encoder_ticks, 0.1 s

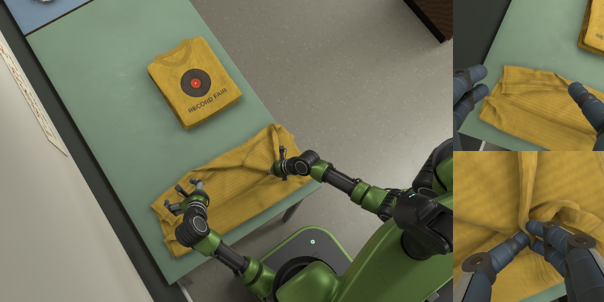R joints -17 -7 80 32 -42 114, 444 -84 846, 15 -8 -99, -47 -88 0, 0, tips 0 -4 146, 12 6 147, -12 6 148. L joints 21 -6 124 46 -89 77, 527 289 1152, 61 11 -79, 18 -98 0, 89, tips 0 54 146, 12 -52 147, -12 -52 147. Torso joints 834. Base. Camera 155 356 2715, 24 -16 -96, -59 -81 -1
1851,1968,2963,2415,1571,3341,0,0,-4,146,12,6,147,-12,6,148,2285,1979,3462,2570,1038,2922,89,0,54,146,12,-52,147,-12,-52,147,834,0,0,2048

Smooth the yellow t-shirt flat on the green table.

1841,1957,2967,2413,1582,3348,0,0,21,130,12,-14,137,-12,-15,136,2285,1980,3462,2570,1038,2922,89,0,54,146,12,-53,147,-12,-53,147,834,0,0,2048
